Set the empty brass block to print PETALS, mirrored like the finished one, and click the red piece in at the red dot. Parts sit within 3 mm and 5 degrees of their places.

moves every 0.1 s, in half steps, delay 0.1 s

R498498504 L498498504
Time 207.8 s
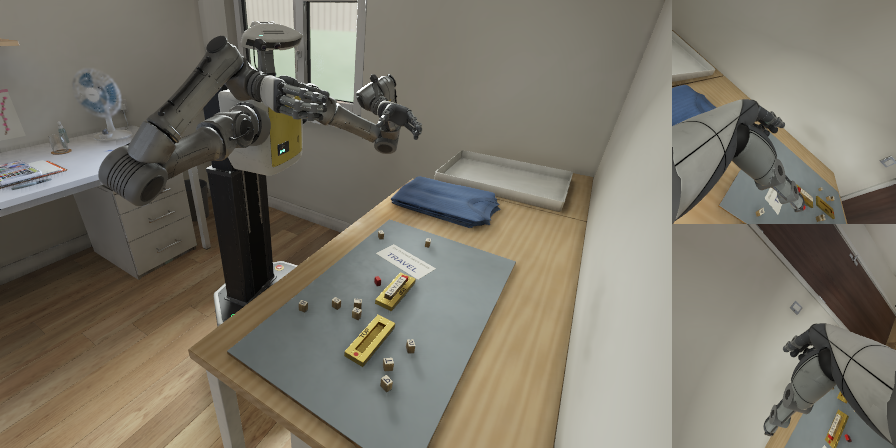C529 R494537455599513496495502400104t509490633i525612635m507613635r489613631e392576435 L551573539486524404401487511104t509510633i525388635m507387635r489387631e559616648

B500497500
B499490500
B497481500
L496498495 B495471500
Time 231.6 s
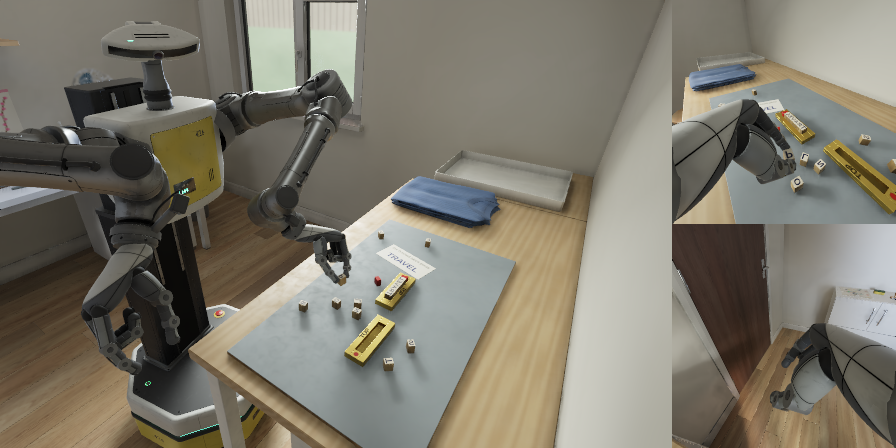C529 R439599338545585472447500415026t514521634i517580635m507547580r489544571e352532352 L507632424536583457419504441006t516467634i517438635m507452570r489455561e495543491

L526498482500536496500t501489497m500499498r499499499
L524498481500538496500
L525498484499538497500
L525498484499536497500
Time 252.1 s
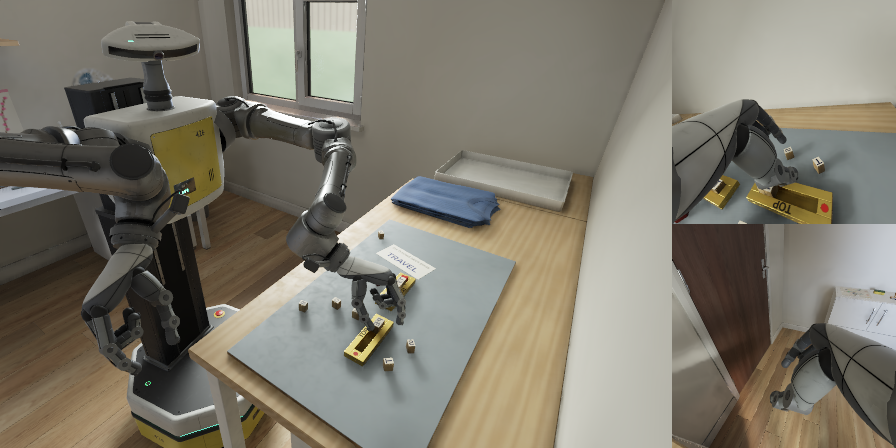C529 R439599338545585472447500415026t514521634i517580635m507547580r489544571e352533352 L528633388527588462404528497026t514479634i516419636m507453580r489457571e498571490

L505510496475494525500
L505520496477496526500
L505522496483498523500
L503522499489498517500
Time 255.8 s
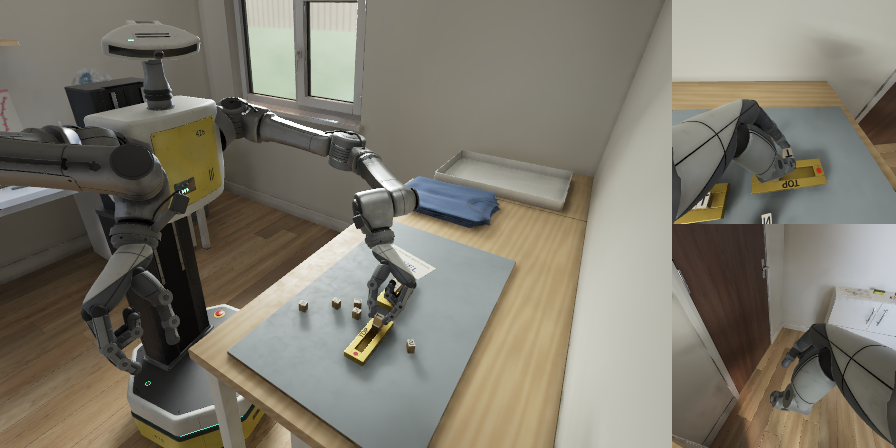C529 R439599338545585472447500415026t514521634i517580635m507547580r489544571e352532352 L526634394462581455412484546005t516466634i518436636m507452568r489453560e509586515

L498514512
L497504505499504502500
hold
hold
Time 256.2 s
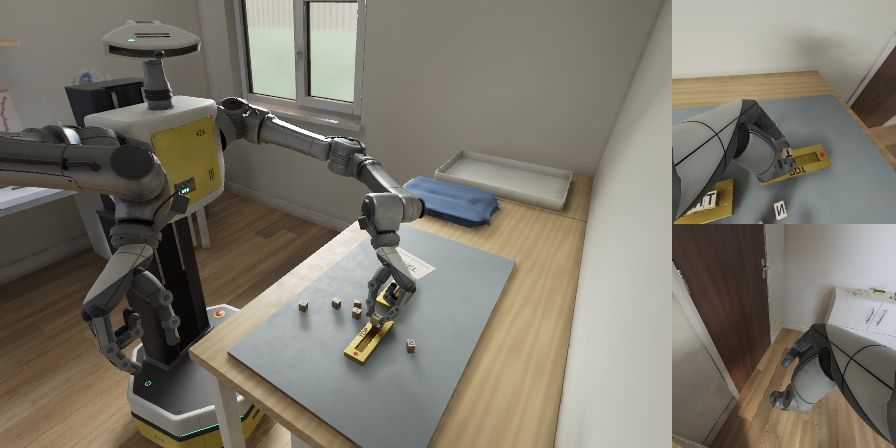C529 R439599338545585472447500415026t514521634i517580635m507547580r489544571e352532352 L526637396456580459418482554005t516466634i518436636m507452568r489453560e509591517

L493500496499496497500
L488504489500494496500
L490510493
L496516500
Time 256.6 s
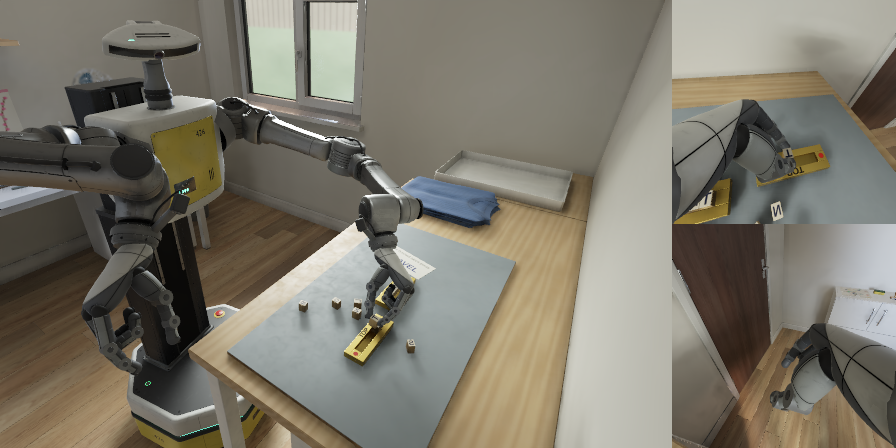C529 R439599338545585471447500415026t514521634i517580635m507547580r489544571e352532352 L525638395458581459417483552005t516466634i518436636m507452568r489453560e509590516

L500520504
L502518505
L500512504
L500506504
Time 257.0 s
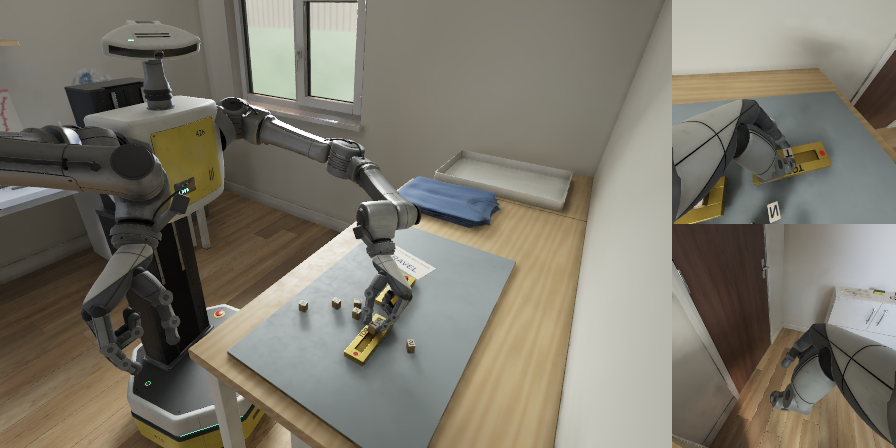C529 R439599338545585471447500415026t514521634i517580635m507547580r489544571e352532352 L525642395458581459416483552005t516466634i518436636m507452568r489453560e508592515

L501502503
L502500501
L499500502495500493500
L495500504488500484500
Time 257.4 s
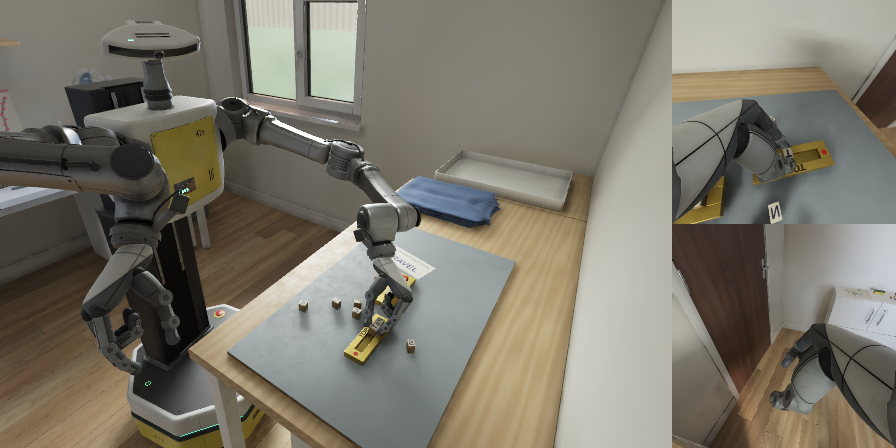C529 R439599338545585472447500415026t514521634i517580635m507547580r489544571e352532352 L525644395458581459416483552005t516466634i518437636m507452568r489453560e508593515

L494502508485500481500
L491502509487500482500
L493500505492500489500
hold
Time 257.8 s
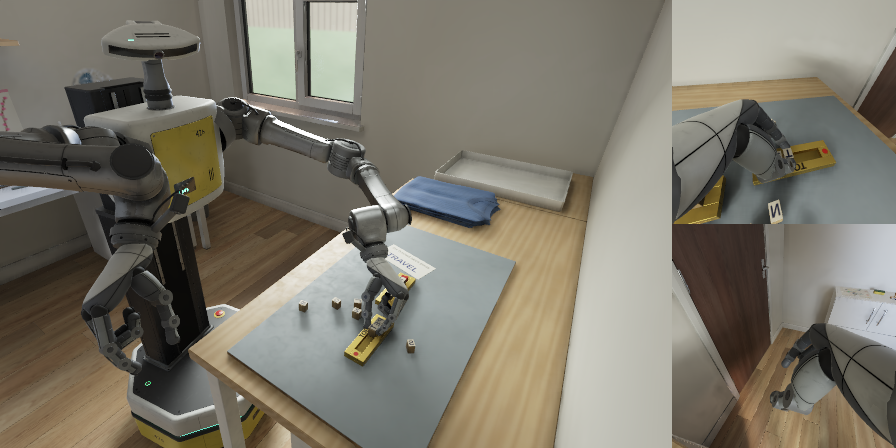C529 R439599338545585472447500415026t514521634i517580635m507547580r489544571e352532352 L524644395468581451415499553005t516466634i518437636m507452568r489453560e509593520

hold
L498498504
Lt502491498i501508498
L500498504502498501500t500497499i500503499
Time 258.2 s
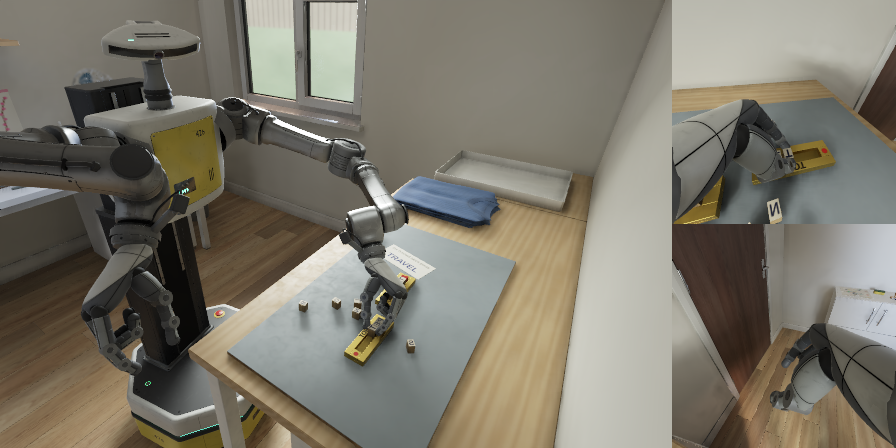C529 R439599338545585472447500415026t514521634i517580635m507547580r489544571e352532352 L524645395470581450415501553005t516466634i518437636m507452568r489453560e510593520

L501500507t500501500i500500499
L501500507i500500499
L501500507t500501500i500499500
Lt500501500
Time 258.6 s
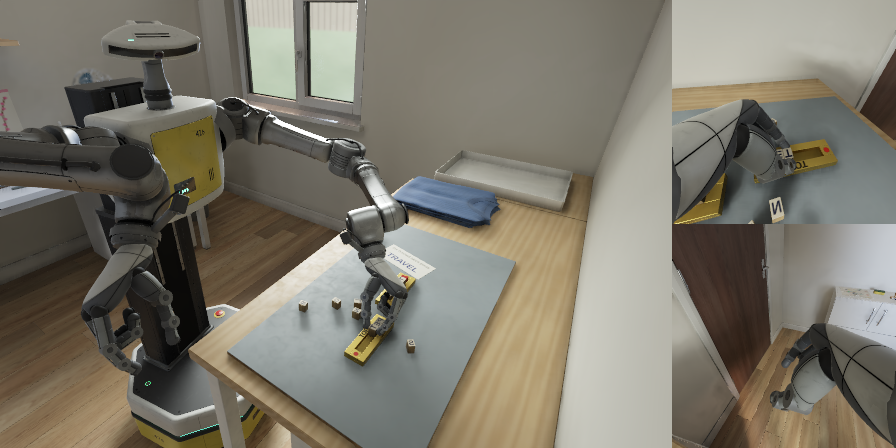C529 R439599338545585472447500415026t514521634i517580635m507547580r489544571e352532352 L524645396470582451415500552007t516467634i518435635m507452568r489453560e510593521

Lt500503500i500497500
Lt499508500i500492500m500501503r500501503
Lt499509500i499492500m500501505r500503506
Lt499509500m500501506r500503507
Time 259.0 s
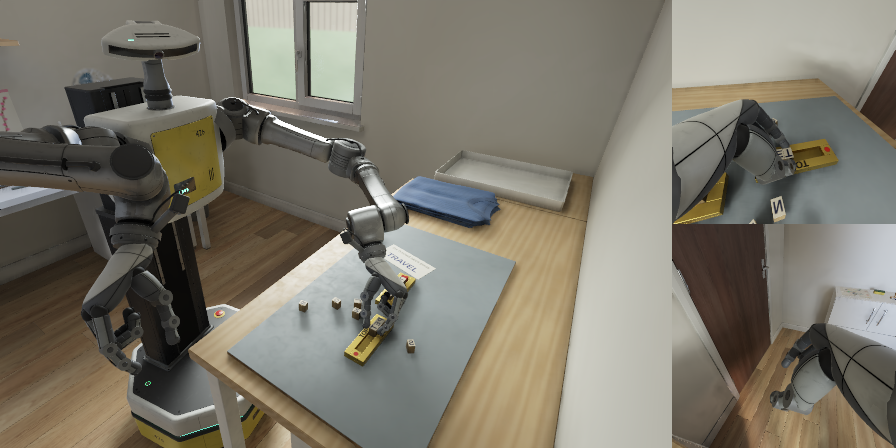C529 R439599338545585472447500415026t514521634i517580635m507547580r489544571e352532352 L525645396470582451415500552011t515469634i518432636m507452568r489453561e510593521

L499498502t500502500m500500507r500502507
Lt500498500i499500500m499500507r500501505
Lt501496500m500500502
Re505510496 Lm500500502r500500502
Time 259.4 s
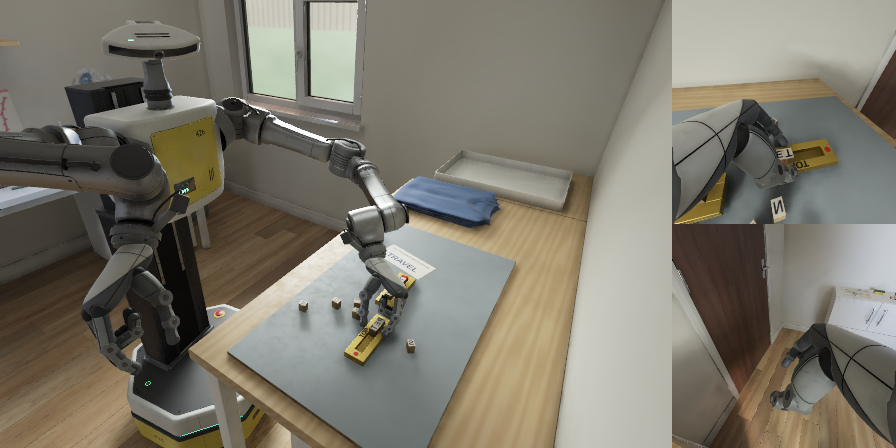C529 R439599338545585472447500415026t514521634i517580635m507547580r489544571e352532352 L525645396470582451415500552020t514476634i517426636m507453576r489457569e510593521

Lt500499500i500500499m500500502
R504502514 L498484504t499504500i500496499
R517504532500496500500 L498464504t499506500i500494500
R531510557498492499500 L503452511m500500501
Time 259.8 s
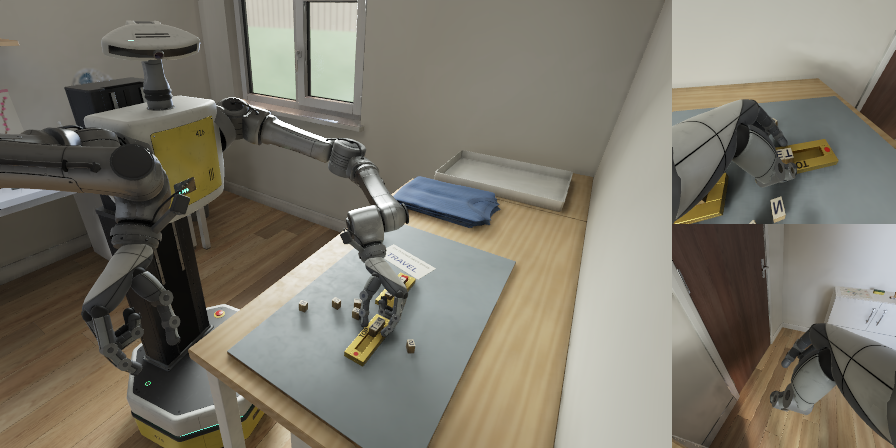C529 R440600339545585472447500415026t514521634i517580635m507547580r489544571e353533352 L525644396470582451415500552018t515474634i516425635m507453579r489457571e510593521

R542516579498488499500 L506450523
R548520592500488500500 L511456540
R551520595501488498500 L516462554
R550520593501486498500e613478517 L519452562
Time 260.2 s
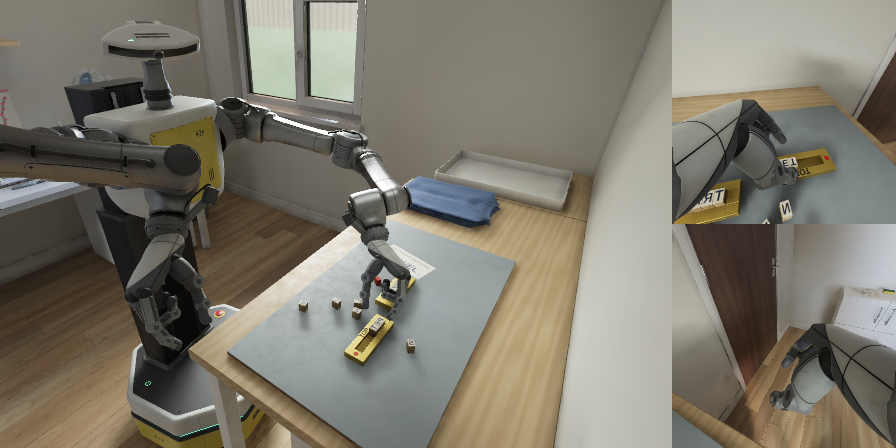C529 R447603351547584474452499412026t514521634i517580635m507547580r489544571e369529352 L526635399470582451415500552026t514479634i516420636m507453580r489457571e512587526

R548520592500486500500 L518428564
R548520593500486500500 L518412564
R550520593501488498500 L518410564
R551520591501488498500 L518412564
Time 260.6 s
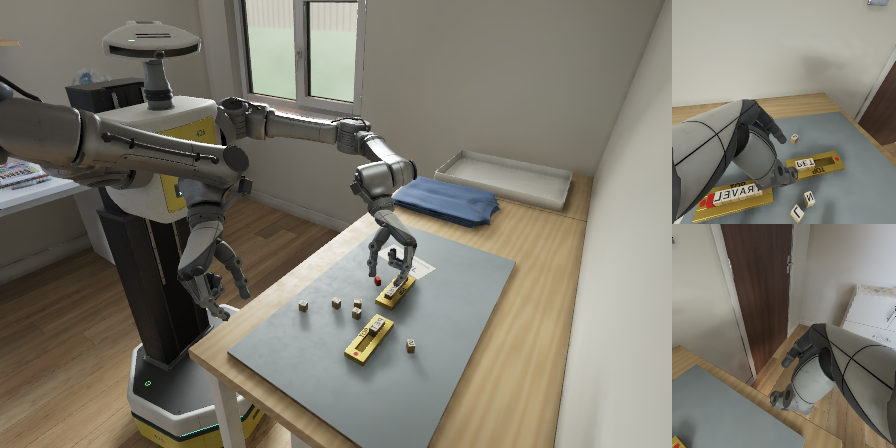C529 R459608374550584478462499408026t514521634i517580635m507547580r489544571e394525356 L531621414470582450415500552026t514479634i516420636m507453580r489457571e515580539

R550522593501486498500e612504549 L520412565
R550520593500486500500e607506555 L520412565
R550520593500486500500e599512557 L518410564
R550522593501486498500e592518561 L519408562
